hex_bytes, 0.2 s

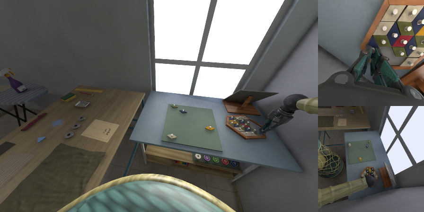R 729 598 442, -1 100 0, -28 0 96, 10. Camera 669, 0 67 75, 100 0 0

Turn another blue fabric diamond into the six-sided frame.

7E57FC8607FE7FB7E2FFF
